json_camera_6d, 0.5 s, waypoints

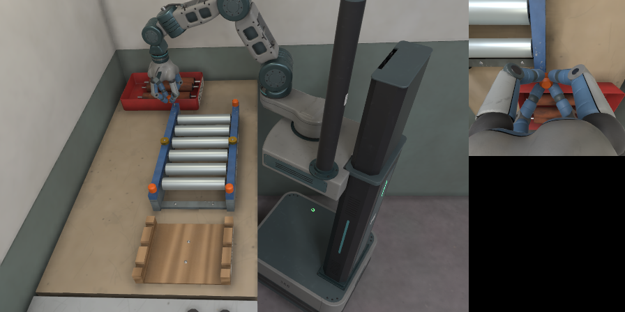R -246 -222 1380, 5 71 71, -67 -50 55, 16, tips 0 -18 156, 16 0 157, 0 17 157, -19 0 156. Base. Camera 933, -5 -70 -71
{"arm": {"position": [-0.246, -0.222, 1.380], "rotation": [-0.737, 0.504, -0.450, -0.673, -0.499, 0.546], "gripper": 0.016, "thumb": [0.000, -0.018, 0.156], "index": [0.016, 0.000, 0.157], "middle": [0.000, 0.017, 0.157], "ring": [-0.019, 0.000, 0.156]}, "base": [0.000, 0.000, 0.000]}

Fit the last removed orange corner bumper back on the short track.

{"arm": {"position": [-0.233, -0.219, 1.388], "rotation": [-0.737, 0.507, -0.448, -0.674, -0.495, 0.549], "gripper": 0.001, "thumb": [0.000, 0.014, 0.133], "index": [-0.032, 0.000, 0.111], "middle": [0.000, -0.032, 0.108], "ring": [0.029, 0.000, 0.112]}, "base": [0.000, 0.000, 0.000]}
